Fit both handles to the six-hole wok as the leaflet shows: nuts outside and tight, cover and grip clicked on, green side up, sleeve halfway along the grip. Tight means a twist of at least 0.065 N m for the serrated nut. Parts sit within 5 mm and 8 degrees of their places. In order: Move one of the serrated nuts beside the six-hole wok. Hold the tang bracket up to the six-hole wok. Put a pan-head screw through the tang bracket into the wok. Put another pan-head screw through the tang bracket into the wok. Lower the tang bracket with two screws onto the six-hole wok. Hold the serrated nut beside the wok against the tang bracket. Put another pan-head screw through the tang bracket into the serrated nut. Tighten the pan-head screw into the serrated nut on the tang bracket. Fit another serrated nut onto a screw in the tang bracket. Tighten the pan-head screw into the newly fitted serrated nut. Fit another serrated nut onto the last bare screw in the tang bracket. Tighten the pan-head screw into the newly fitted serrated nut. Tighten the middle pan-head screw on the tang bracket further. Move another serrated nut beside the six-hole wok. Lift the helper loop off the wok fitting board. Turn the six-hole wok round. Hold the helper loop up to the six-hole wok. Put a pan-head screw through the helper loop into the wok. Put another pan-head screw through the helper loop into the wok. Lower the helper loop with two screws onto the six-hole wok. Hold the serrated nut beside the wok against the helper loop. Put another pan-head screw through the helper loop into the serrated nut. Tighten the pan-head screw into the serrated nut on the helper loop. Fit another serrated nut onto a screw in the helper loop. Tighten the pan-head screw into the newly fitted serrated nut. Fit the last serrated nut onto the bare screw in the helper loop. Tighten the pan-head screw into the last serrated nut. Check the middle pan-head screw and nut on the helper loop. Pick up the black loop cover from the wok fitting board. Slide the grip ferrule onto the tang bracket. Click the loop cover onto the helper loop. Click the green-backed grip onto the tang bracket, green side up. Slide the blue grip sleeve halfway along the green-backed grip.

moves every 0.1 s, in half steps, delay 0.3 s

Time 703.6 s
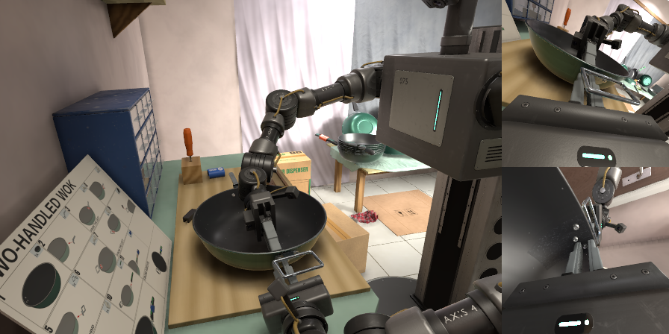C521 R509597379522528407496405470012e520547495 L510600377483499599596477516007e587563320

hold
hold
R501500497
hold
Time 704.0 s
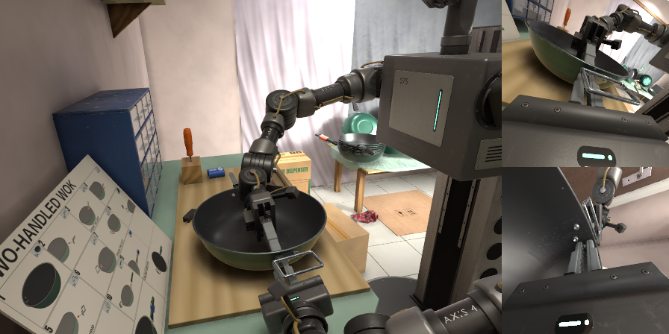C521 R509597379522528407496405470008e520547495 L510600377483499599596477516007e587563320

hold
hold
R500498500510512460500
R500498500521524417500
R500500500526532395500
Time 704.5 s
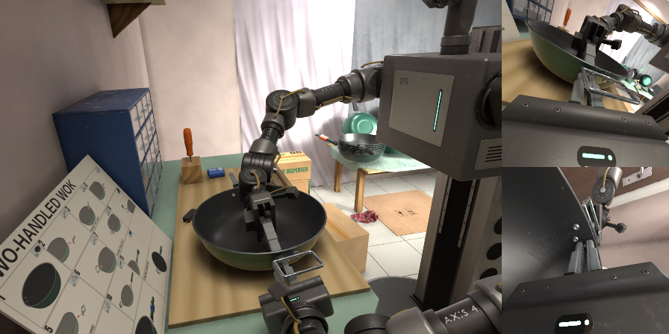C521 R509597379522528407496405470007e520547495 L510600377483499599596477517007e587563320

R502500499526534393500
R502500499526534395500
R502500499526532395500
R502500499526532395500
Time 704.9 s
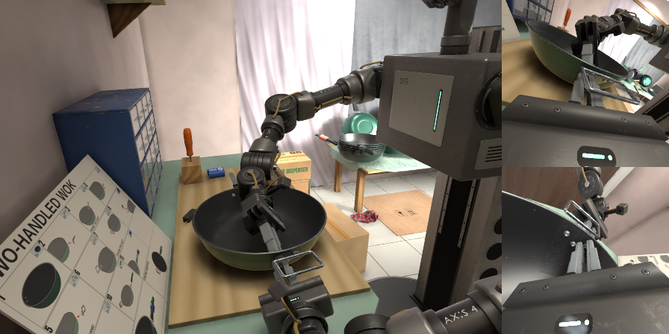C521 R509597379523529407442427464007e520550497 L510600377483499599596477517007e588564320

R502500499526532395500
R501498497526532393500
R501500497526532393500
R501500497526532393500
